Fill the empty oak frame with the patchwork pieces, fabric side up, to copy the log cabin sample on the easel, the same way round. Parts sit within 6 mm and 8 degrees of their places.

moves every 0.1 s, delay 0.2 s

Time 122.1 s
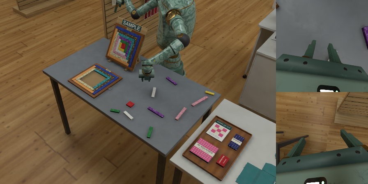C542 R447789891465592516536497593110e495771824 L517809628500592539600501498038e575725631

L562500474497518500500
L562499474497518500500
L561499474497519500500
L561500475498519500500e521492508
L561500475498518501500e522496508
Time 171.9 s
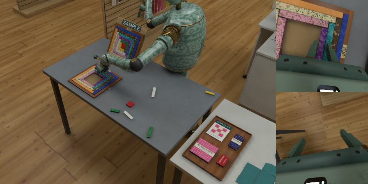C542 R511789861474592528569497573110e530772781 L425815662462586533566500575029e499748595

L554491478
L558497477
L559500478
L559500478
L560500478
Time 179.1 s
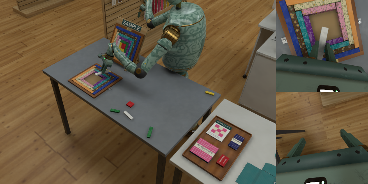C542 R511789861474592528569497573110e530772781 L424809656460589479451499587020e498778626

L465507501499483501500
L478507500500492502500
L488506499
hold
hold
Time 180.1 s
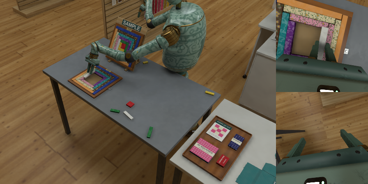C542 R511789861474592528569497573110e530771781 L404814657469589467425499566020e486766644

L500506500
L500502499
L500500498
L500501498498500502500
L500503500497500503500
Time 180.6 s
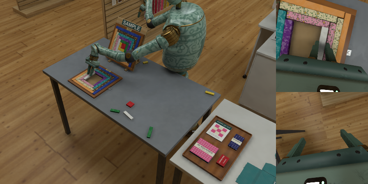C542 R511789861474592528569497573110e530771781 L404818657469589467425499566020e486766645

L499503502497500502500
L498501503498500502500
hold
L501500500500500500510
L502500500500500500509
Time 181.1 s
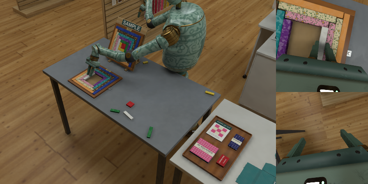C542 R511789861474592528569497573110e530771781 L403819657466586463425499566020e487767646

hold
hold
L500499499
hold
hold
hold
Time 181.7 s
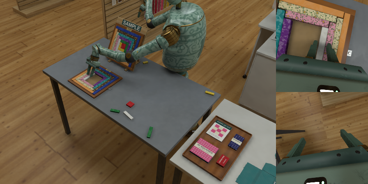C542 R511789861474592528569497573110e530771781 L403819657466586463425499566029e487767646

L501492499
L502484495500499500500
L508479480501496499500
L514479463503492497509
L520485450506487495500
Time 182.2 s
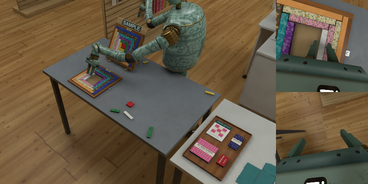C542 R511789861474592528569497573110e530771781 L404815655467587463424499565029e487767644

L524492444509482494500
L527497442510479494500
L529499443510479494500
L531500444510479495500
L533500445511479496500
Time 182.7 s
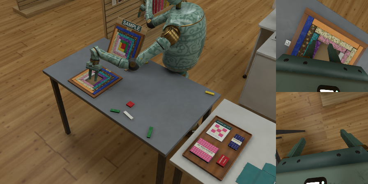C542 R511789861474592528569497573110e530771781 L416809627485594469408498540038e492771627

L535500447511479497500
L536500449511480498500
L538499450511480499500
L540499451511480500500
L541500453511480500500e536496462
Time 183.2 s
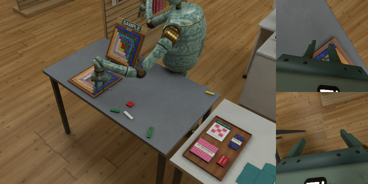C542 R511789861474592528569497573110e530771781 L434809599498599486400498502038e503774609

L543500455511480501500e541491460
L544499457511480502500e542494468
L545499458511480503500e541501479
L546500460511480504500e539506487
L546501462510480504500e537508493
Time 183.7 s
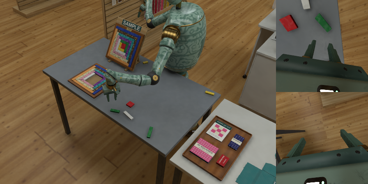C542 R511789861474592528569497573110e531771781 L457809574496600507406498465038e524773590

L545505466508482504500e533509498
L541509471507485504500e528510502
L530511480504491502500e517508503
L517511489
L508507495500499499500
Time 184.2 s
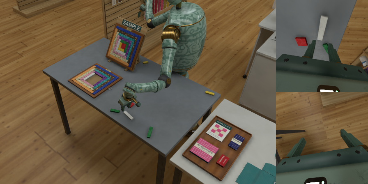C542 R511789861474592528569497573110e531771781 L480811555483597520422499437038e543777587

hold
hold
hold
L500505500
L500511501
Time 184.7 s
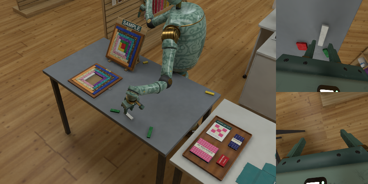C542 R511789861474592528569497573110e531771781 L483814553483597520423500436038e546779588

L501515501
L501515500
L500513500
L500510501
L501506500
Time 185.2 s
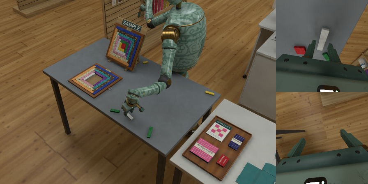C542 R511789861474592528569497573110e531771781 L483820554483597520423500436038e545781590

L500503500
hold
hold
L501499500500500500473
hold
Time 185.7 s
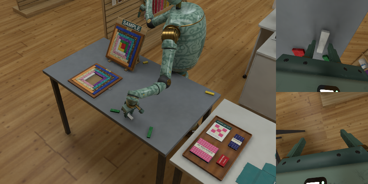C542 R511789861474592528569497573110e531771781 L483823554483597520423500436038e544782591

hold
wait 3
L500492500
L499484501e499497497
L493476508
L484472517501500501500
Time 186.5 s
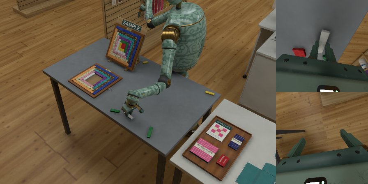C542 R511789861474592528569497573110e531771781 L483822554483597520423500436020e545782591

L474477530501499501500
L465484540501498501500
L460492546502497501500e481500504
L458496547502497501500e475503509
L458498547501497501500e473503512
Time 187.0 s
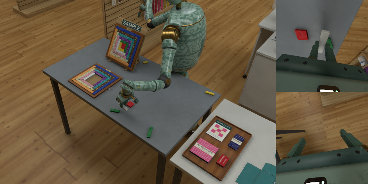C542 R511789861474592528569497573110e531771781 L472810566482597519424499435020e542779589

L458499547501497502500e472502513
L459499547502497502500e470502516
L458499548e467502519
L458499547501498502500e465501523
L458499547501497502500e465500527
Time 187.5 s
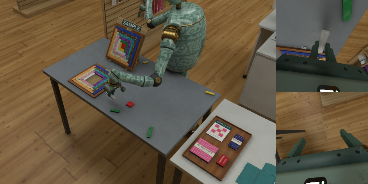C542 R511789861474592528569497573110e531771781 L449809592480596520428500431020e527780595

L458499548501497502500e465498530
L458499548501497502500e465496533
L459500547501497502500e466494535
L459501547501497502500
L462505544501497502500
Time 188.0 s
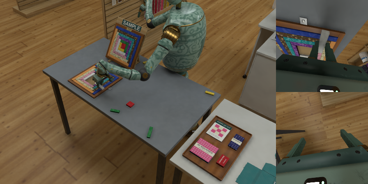C542 R511789861474592528569497573110e531771781 L426809617478595521431500427020e508778610

L467508538
L477510526500499501500
L487509514
L495505506
hold
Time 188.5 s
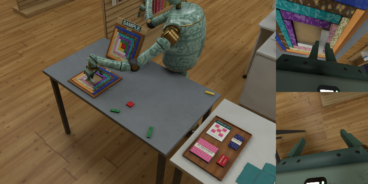C542 R511789861474592528569497573110e531772781 L408812638476595521434500425020e493772626

hold
hold
L501506500
L501512499
L501510499
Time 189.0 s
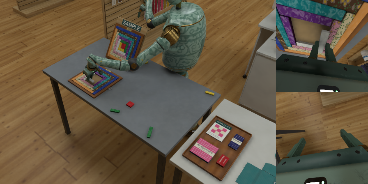C542 R511789861474592528569497573110e530772781 L407814640475594521434500425020e492771628

L501505500
L501502500
L501501499
L501502499498500499500
L500503499497500497500
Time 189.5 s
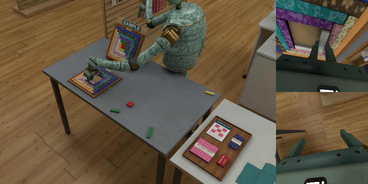C542 R511789861474592528569497573110e530772781 L407818640475595521434500425020e493772628

L499503499497500496500
L498502498
L499500499499499499500
L500499500499499500510
L500500501500500500509
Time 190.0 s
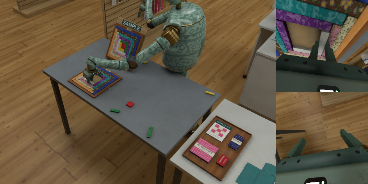C542 R511789861474592528569497573110e530772781 L406820639480596518434500425020e490769630

hold
hold
hold
hold
L502492499
L504484496
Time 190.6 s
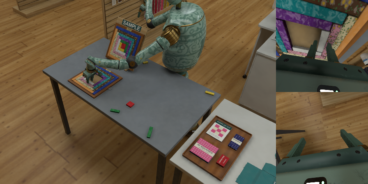C542 R511789861474592528569497573110e530772781 L406820639480596517435500424029e490769630

L514478484499502500500
L526477471499504499509
L536483461499508498500
L541491455499512498500
L543496453498513497500
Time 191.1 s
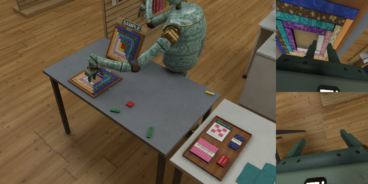C542 R511789861474592528569497573110e530772781 L414810630481597517432499427039e494772624

L544499452498514497500
L544500452498514497500e532504467
L545500452497514497500e532501469
L545499452497514497500e533498470
L544499452497514498500e533497473
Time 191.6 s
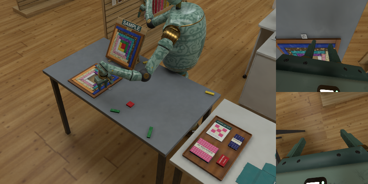C542 R511789861474592528569497573110e530772781 L438809605488598517416499446038e511777604

L544500452497514498500e536492471
L544500452497514498500e535490473
L544500452497513498500e534491479
L544500453497513498500e532491482
L545499452497514498500e531491485
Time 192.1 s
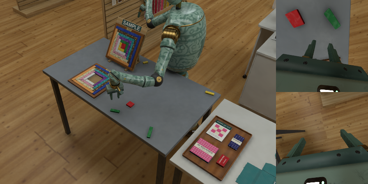C542 R511789861474592528569497573110e530772781 L462809579494599513405499470038e530775589

L544499453497514499500e529492488
L544500452497513499500e527494492
L545501452496513499500e524494493
L544500452496514499500e519497497
L544500452496514499500e512501500
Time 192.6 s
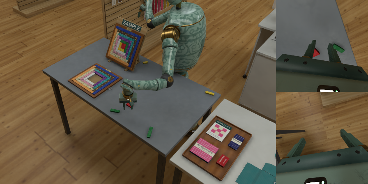C542 R511789861474592528569497573110e531772781 L485809553498600508400499494038e547771582

L545501452496513500500
L544503454496513500500
L541506457497512500500
L536510462497509500500
L525511473497505499500
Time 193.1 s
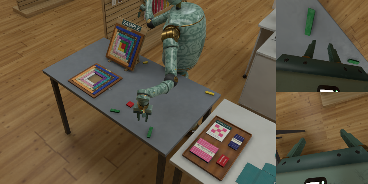C542 R511789861474592528569497573110e530772781 L509810527499600502402498520038e554771581

L515511485498502499500
L507507493
hold
L501500500
hold
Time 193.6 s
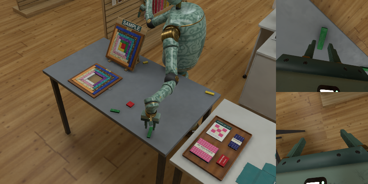C542 R511789861474592528569497573110e530772781 L518814517499600500404500526038e554768579

L500501500
L500505500
L500510500
L501514501
L501516501
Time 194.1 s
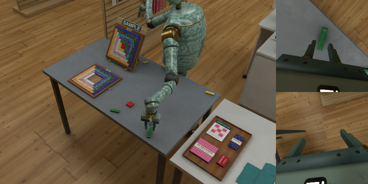C542 R511789861474592528569497573110e530772781 L518817517500600499404500526038e554768580

L501513500
L500510500
L500506500
L500502500
hold
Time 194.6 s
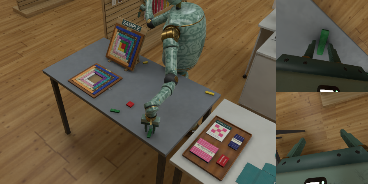C542 R511789861474592528569497573110e530772781 L518823517500600499404500526038e554769580

L500500500500500500473
hold
hold
hold
hold
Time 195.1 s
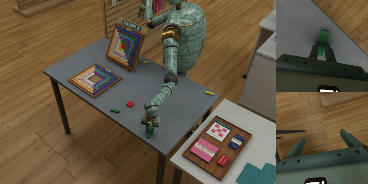C542 R511789861474592528569497573110e530772781 L518823517500600499404500526021e554769581

hold
L501492500
L499483502
L493475510
L485471521501501500500
L475476534501503500500
L466484544501504500500
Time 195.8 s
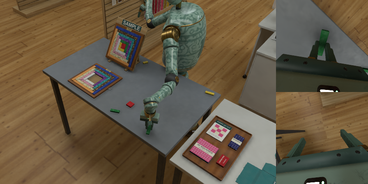C542 R511789861474592528569497573110e530772781 L516815520499600499404500526021e555770581

L462491549502505500500e505500500
L462497551503505500500e503494496
L462500552503505500500e496496497
L462500551502506500500e489497498
L461500552502506500500e484496497
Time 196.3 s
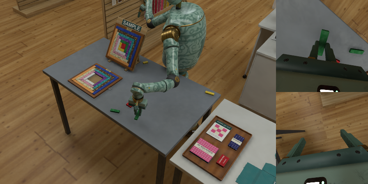C542 R511789861474592528569497573110e531772781 L495809548500600500406500535021e556772582

L461500552502505500500e480494497
L461499551502505500500e475493497
L461499551502506500500e471492498
L461499552502506500500e467491500
L461499552502505501500e464491503
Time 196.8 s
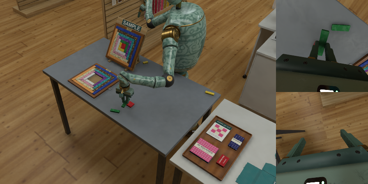C542 R511789861474592528569497573110e531772781 L476809573501600502410500544021e547769581

L461499551501505501500e461492507
L462499550501505501500e458497514
L461499551502505501500e457503522
L461499551502506501500e456508530
L461499551501506500500e456510537
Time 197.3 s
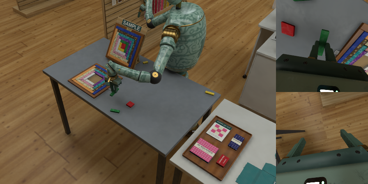C542 R511789861474592528569497573110e531772781 L455809601502600503415500553021e527765584

L461499551501505500500e457510543
L461500551501505501500
L462502551501505501500
L465505548500505501500
L469509542500504501500
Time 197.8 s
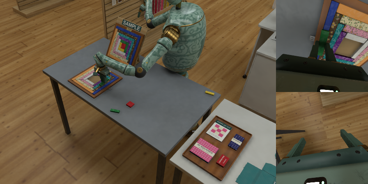C542 R511789861474592528569497573110e530772781 L434809628504600505421500562021e503769605

L479511529
L488510515
L495506506
hold
hold
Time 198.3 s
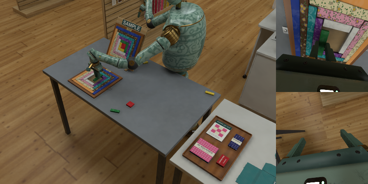C542 R511789861474592528569497573110e530772781 L422814644504600505424500565021e490767625

hold
L500506500
L501512499
L501510499
L500506500
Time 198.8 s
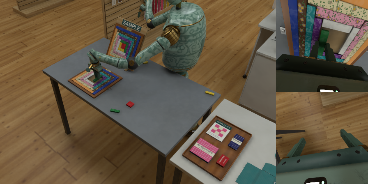C542 R511789861474592528569497573110e530772781 L422816645504600505424499565021e490768626

L500502500
L500500499
L500502498498501502500
L500504499497501503500
L502503499497500503500
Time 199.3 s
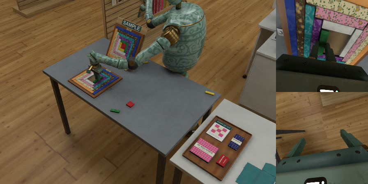C542 R511789861474592528569497573110e530772781 L421819644503600505424499565021e491768626

L503502499497499502500
hold
L500500501500500501510
L500500501500500500509
L500500500500500500500
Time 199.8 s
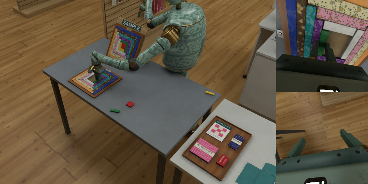C542 R511789861474592528569497573110e530772781 L422820644499600500424499565021e493770625

L500499500
hold
hold
L501492499
L502484496500499500500
L507479485500491500500
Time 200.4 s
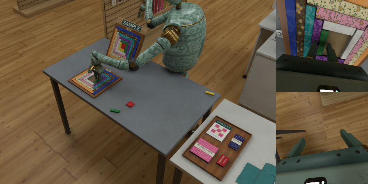C542 R511789861474592528569497573110e530772781 L422821644499600500424499565030e493771625

L514478471500482500509
L519482461500474500500
L521488455500468499500
L522494454500465499500e522497465
L523498453500464499500e524496466
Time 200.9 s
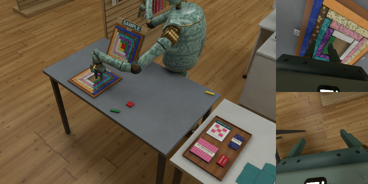C542 R511789861474592528569497573110e530772781 L428810631498600500408498539039e499769610

L523499453500465499500e525493467
L523499453500465500500e526490468
L523499453500465500500e526488469
L522499453500465499500e525486472
L522499454500465499500e524485475
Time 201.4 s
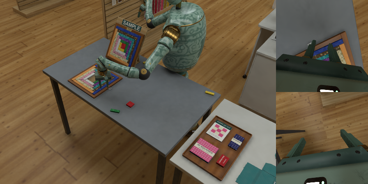C542 R511789861474592528569497573110e531771781 L439809608499600500402498480039e510766595

L522499454500465500500e525485478
L523501454501465500500e524487481
L522503454501466500500e521490485
L520506457500468500500e518495490
L518507463499472499500e514499494
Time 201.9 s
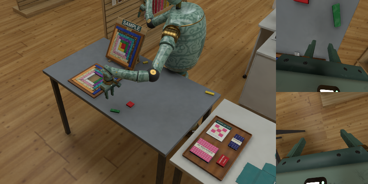C542 R511789861474592528569497573110e531772781 L453810579499600501442500419039e527758580

L514510474500483499500
L508510485500493500500
L503506493499498500500
hold
hold
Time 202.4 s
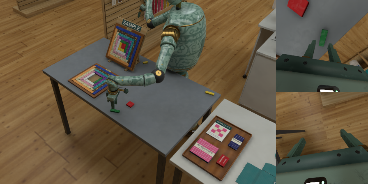C542 R511789861474592528569497573110e530772781 L459814565499600501473501404039e531759579

hold
L501505501
L501510501
L500514500
L500515500
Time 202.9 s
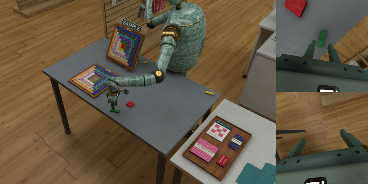C542 R511789861474592528569497573110e530772781 L460816565499600500473500404039e531759579

L501513500
L501510500
L501506500
L500503500
hold
